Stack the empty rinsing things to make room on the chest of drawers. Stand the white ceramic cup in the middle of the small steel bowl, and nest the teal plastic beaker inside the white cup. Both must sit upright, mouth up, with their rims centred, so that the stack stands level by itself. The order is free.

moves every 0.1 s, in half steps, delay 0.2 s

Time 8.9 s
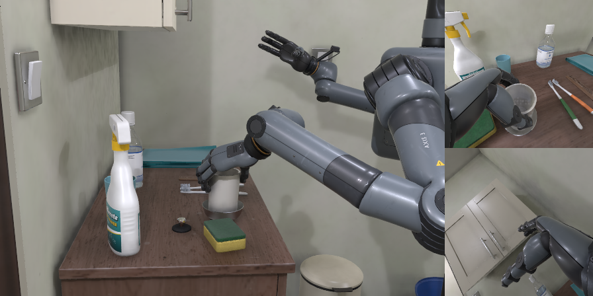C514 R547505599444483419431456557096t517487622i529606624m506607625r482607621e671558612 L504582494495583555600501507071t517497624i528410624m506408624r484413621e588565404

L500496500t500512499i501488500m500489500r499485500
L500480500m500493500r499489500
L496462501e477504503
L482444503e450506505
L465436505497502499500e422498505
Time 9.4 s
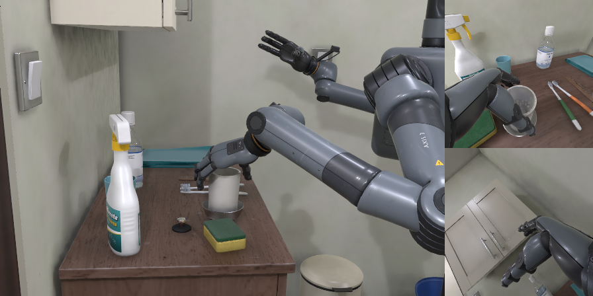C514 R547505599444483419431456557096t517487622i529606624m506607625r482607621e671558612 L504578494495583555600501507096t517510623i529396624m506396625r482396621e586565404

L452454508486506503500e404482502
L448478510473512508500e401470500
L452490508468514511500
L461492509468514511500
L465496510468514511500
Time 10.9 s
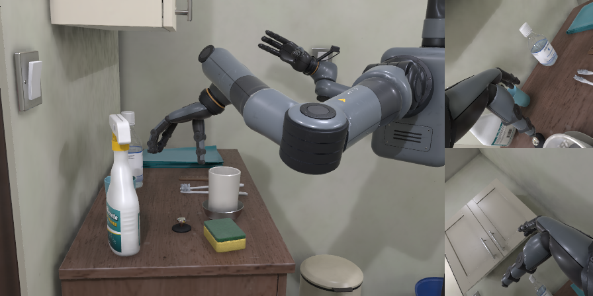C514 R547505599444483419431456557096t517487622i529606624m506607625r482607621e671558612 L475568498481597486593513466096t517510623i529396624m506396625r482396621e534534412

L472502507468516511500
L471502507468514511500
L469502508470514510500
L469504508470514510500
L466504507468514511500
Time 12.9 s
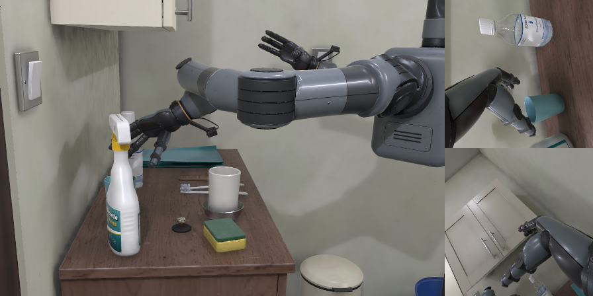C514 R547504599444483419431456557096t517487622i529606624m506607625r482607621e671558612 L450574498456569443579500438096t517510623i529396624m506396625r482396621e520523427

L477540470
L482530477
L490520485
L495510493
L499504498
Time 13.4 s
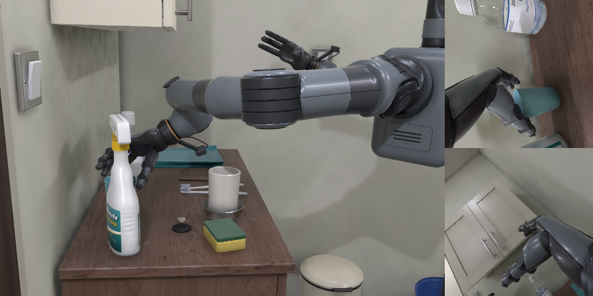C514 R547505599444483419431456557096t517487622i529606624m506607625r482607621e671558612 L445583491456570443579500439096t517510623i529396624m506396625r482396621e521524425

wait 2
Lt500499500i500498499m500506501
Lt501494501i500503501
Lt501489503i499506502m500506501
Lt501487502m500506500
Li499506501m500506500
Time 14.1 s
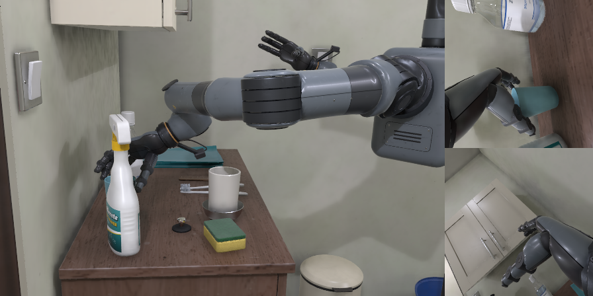C514 R547505599444483419431456557096t517487622i529606624m506607625r482607621e671558612 L445584491456570443579500438091t518506623i529397624m506401625r482396621e521524425

Lt501496500i500505501m500506500
Lt501494500i500505501m500506500
Lt501493500i499506501m500506500
Lm500506500
Lt501494500m500506500
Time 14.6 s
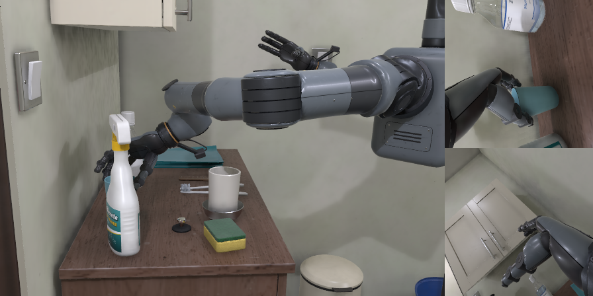C514 R547505599444483419431456557096t517487622i529606624m506607625r482607621e671558612 L445584491456570443579500438069t519494625i528406627m506410625r482396621e521524425

Lt501493499i500503500
hold
Li500503500
Li499506500e498490501
Le493476505
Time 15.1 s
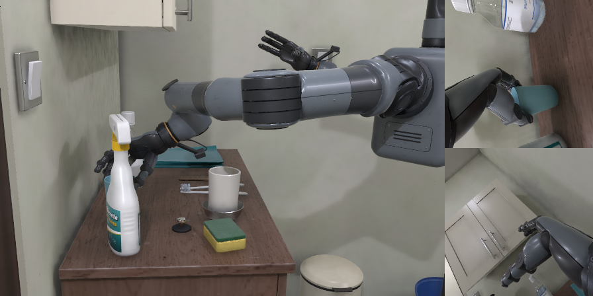C514 R547505599444483419431456557096t517487622i529606624m506607625r482607621e671558612 L445584491456570443579500438064t520492624i527411627m506411626r482396621e521524425

Le497474508
Le495474509
L500494500
L500478500
L506458500
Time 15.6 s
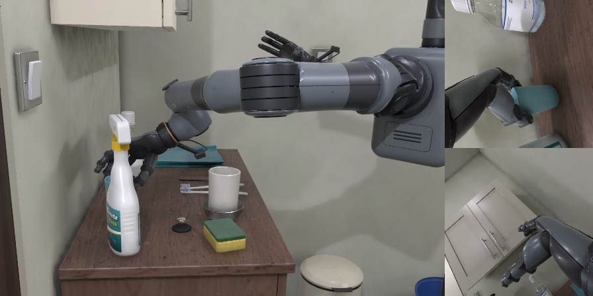C514 R547505599444483419431456557096t517487622i529606624m506607625r482607621e671558612 L445584491456569443579500438064t520493624i527413627m506412626r482396621e520518426

L522432500
L539418502
L562422504
L579432505
L591446507499502498500
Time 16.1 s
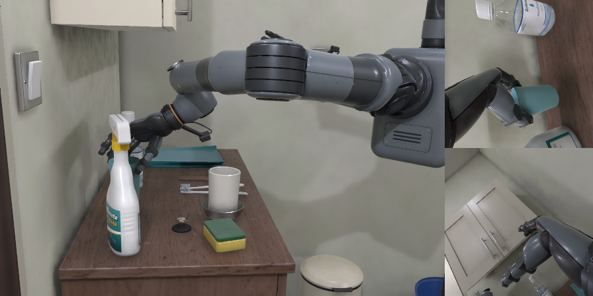C514 R547505599444483419431456557096t517487622i529606624m506607625r482607621e671558612 L450568491455570444579501438064t520493624i527413627m506412626r482396621e524509423

L597458507
L602466507
L605472505
L605476505499500498500
L599478506
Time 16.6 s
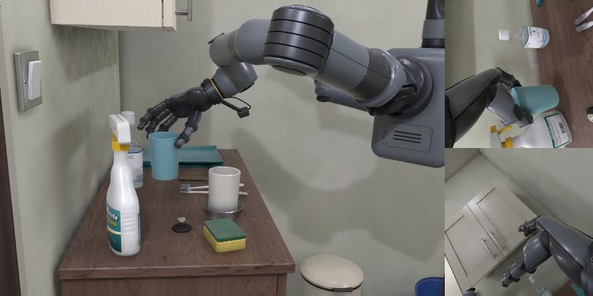C514 R547505599444483419431456557096t517487622i529606624m506607625r482607621e671558612 L476556493454570445578501437064t520493624i527413627m506412626r482396621e531499419

L579484505498500501500
L560490504
L552494505499500498500
L544494508499502498500e481528507
L528498510497504499500e471560509
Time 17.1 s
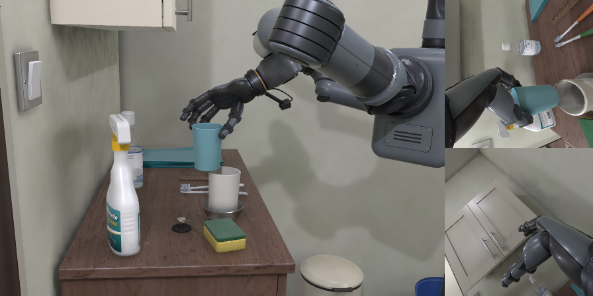C514 R547505599444483419431456557096t517487622i529606624m506607625r482607621e671558612 L497551495454569445577501436064t520493624i527413627m506412626r482396621e531498419

L514502503e474582504
L499498481502492499500e499560486
L489492461503486503500e540458471
L499490475502492506500e562358499
L526504518498506501500e550330551
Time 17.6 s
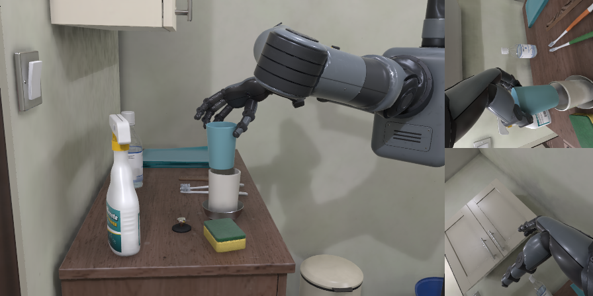C514 R546505599444483419431456557096t517487622i529606624m506607625r482607621e671558612 L502551493456570444578500438064t520493624i527413627m506412626r482396621e531506416

L533514534499510496500e523396558
L518512523499506496500e502470527
R496500500
hold
R500498494 L500498496
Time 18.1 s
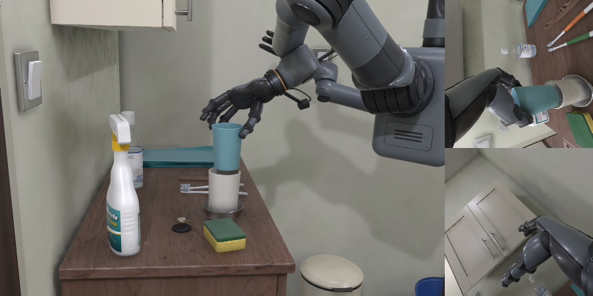C514 R547505600443483419431456558096t517487622i529606624m506607625r482607621e671558612 L506552496454569444577500436064t520493624i527413627m506412626r482396621e537483424

hold
L501500504
L500514504496500501500
L499528503495500504500
L500546504
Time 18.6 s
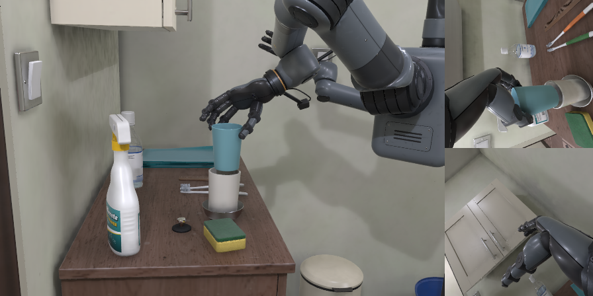C514 R547505599444483419431456557096t517487622i529606624m506607625r482607621e671558612 L506552496454569444577500436064t520493624i527413627m506412626r482396621e538481426

L501560504498500501500e485478560
L500560500e475502546
L499550498e473514530
L499536496e480514519
L499524498e487510511
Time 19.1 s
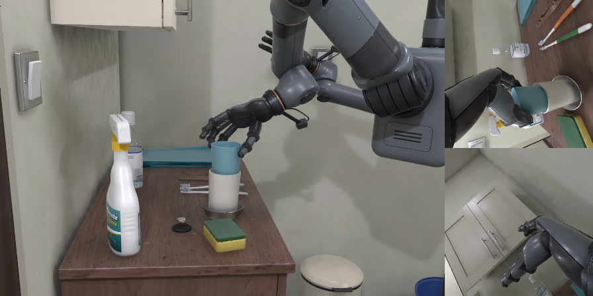C514 R547505599444483419431456557096t517487622i529606624m506607625r482607621e671558612 L505565496453566442577499436064t520493624i527413627m506412626r482396621e534476441

L500512500e493506503
hold
hold
hold
Lt500496500i500502500m500502500
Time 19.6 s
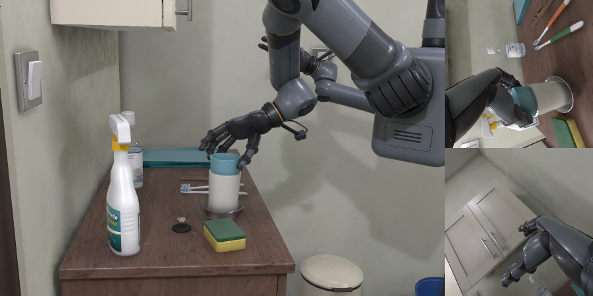C514 R547505599444483419431456557096t517487622i529606624m506607625r482607621e671558612 L505570496453567443577500436064t520493624i527413627m506412626r482396621e532478442

L500498500t501500500i500500501m500501500e496508491
Lt500501500i500499500m500499500r500499500e496510491
Lt500502500i500499500m500498500r500498500
Lt499502500i500498500m500497500
Lt500503500i500497500m500497500
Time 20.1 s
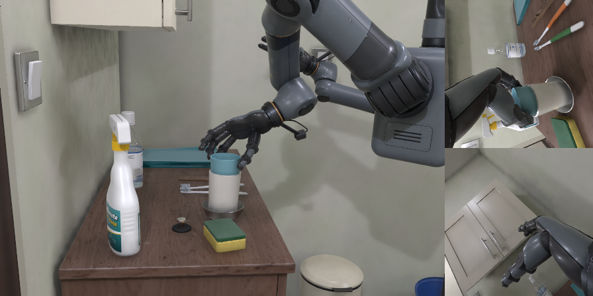C514 R547505599444483419431456557096t517487622i529606624m506607625r482607621e671558612 L505570496453567443577500436066t521495624i527412627m506411626r482395621e531479441

Lt499511500i501490499m500488500
L501498502t498513499i501488497m500487499r500499500
L504484505t498510498i501489497e500506489
L509466512t498505499i501493498e503506480
L516444519i500496499
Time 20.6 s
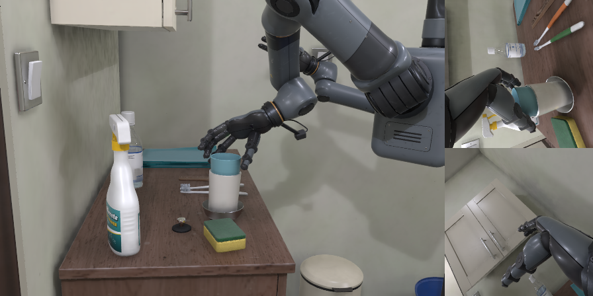C514 R547505599444483419431456557096t517487622i529606624m506607625r482607621e671558612 L505568497453567443577500436093t519508624i529399625m506397625r482393621e531479440

L523426530500502500500i500499500
L529416540500506500500i500501501
L532416543500510500500
L535420544500512500500
L532426543498510501500r500502500e513478512
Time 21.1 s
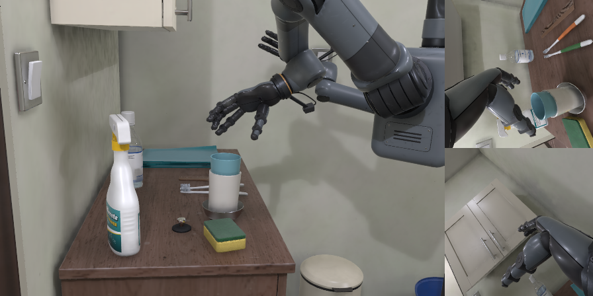C514 R547505599444483419431456557096t517487622i529606624m506607625r482607621e671558612 L512549505450567445574500433096t517510623i529397624m506396625r482393621e535476437

L525444535498506501500r500503500
L516464524500504500500
L507480512
hold
hold
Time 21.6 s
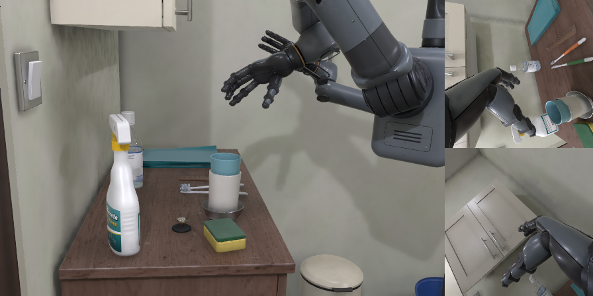C514 R547505599444483419431456557096t517487622i529606624m506607625r482607621e671558612 L518536513447567448570500429096t517510623i529396624m506396625r482396621e538472440

hold
hold
hold
hold
hold
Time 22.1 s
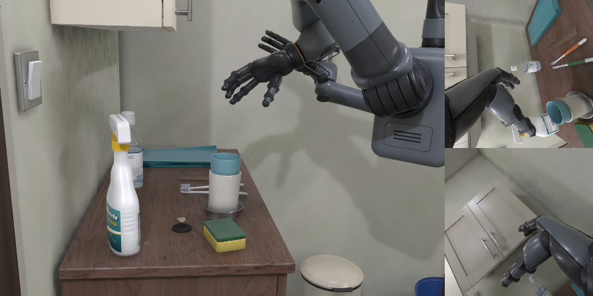C514 R547505599444483419431456557096t517487622i529606624m506607625r482607621e671558612 L517536513447567448570500429096t517510623i529396624m506396625r482396621e538472440

hold
hold
hold
hold
hold
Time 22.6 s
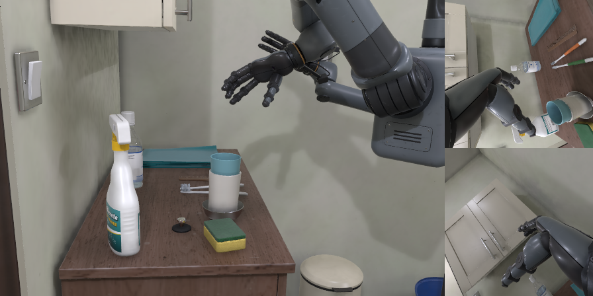C514 R547505599444483419431456557096t517487622i529606624m506607625r482607621e671558612 L517536513447567448570500429096t517510623i529396624m506396625r482396621e538472440

done
